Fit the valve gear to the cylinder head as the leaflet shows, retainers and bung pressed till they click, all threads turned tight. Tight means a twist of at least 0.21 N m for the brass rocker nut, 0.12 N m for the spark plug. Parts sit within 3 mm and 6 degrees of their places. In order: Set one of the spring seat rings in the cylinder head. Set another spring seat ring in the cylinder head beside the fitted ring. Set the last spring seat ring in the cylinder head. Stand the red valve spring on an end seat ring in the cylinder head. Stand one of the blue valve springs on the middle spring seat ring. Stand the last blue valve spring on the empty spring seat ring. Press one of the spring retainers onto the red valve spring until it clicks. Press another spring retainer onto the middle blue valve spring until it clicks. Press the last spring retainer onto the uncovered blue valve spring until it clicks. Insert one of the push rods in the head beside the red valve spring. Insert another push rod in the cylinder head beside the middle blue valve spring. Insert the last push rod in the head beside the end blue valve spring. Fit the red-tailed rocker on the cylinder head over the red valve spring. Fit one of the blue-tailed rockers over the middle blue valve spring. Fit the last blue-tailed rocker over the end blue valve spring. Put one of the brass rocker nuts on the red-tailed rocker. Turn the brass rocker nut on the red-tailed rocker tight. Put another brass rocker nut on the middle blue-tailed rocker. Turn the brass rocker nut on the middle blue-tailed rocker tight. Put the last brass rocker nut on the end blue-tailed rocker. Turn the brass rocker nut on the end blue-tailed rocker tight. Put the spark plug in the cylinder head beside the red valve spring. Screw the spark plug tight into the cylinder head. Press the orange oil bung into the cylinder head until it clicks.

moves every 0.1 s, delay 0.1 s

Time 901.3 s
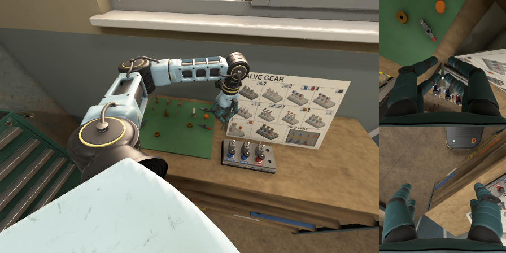C550 R605563230500600500438500578112t519434631i519566631m481566631r481434631e578500158 L543607350499600500597501524018t519517632i519483631m481490630r481511630e467556349 E551550

L561504452500541499500e562505493
L550504460500534499500
L532503474500522499500
hold
hold
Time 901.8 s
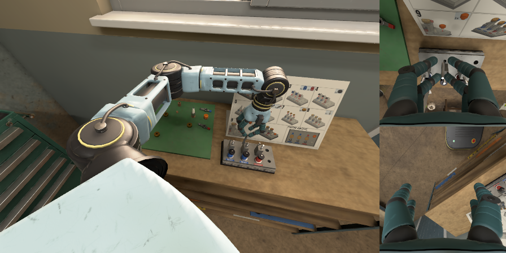C550 R604564230500600500438500578112t519434631i519566631m481566631r481434631e578500159 L561609336499600500598501481018t519517632i519483631m481490630r481511630e485558346 E551550

hold
hold
hold
hold
L499499499
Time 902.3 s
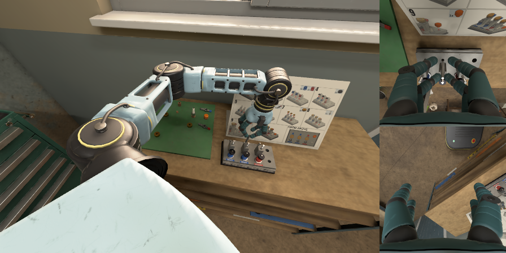C550 R604564230500600500438500578112t519434631i519566631m481566631r481434631e578500158 L561609335499600500598501480018t519517632i519483631m481490630r481511630e486558346 E551550

hold
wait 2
L498504500
L498509501500500499500
L498514500
L498518500
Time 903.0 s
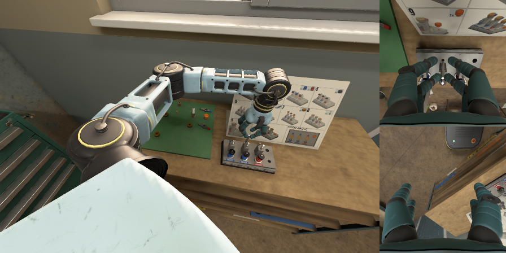C550 R604564230500600500438500578112t519434631i519566631m481566631r481434631e578500158 L561610335500600500598500480018t519517632i519483631m481490630r481511630e485559346 E551550

L498520500
L499521500
L499517500
L499512499
hold
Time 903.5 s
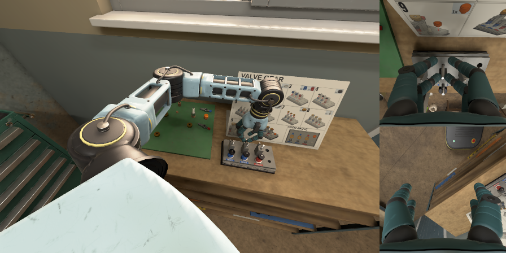C550 R604564230500600500438500578112t519434631i519566631m481566631r481434631e578500158 L561618336500600500598500480018t519517632i519483631m481490630r481511630e485562346 E551550

hold
hold
hold
hold
hold
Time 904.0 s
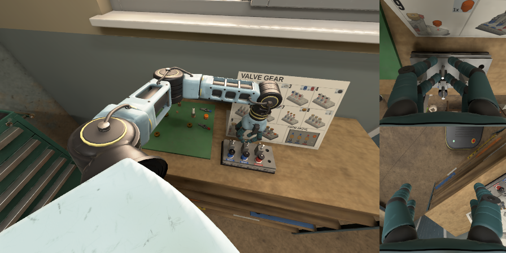C550 R604564230500600500438500578112t519434631i519566631m481566631r481434631e578500158 L561619335500600500598500480018t519517632i519483631m481489630r481511630e485562346 E551550

Lm500503499r500497499
Lm500501500r500499500
Lt500501500i500499500m500499500r500501500
Lt500504500i500496500m500497500r500503500
Li500497500m500496500r500504500
hold
L499500500m500495501r500505501
Lm500495501r500505501
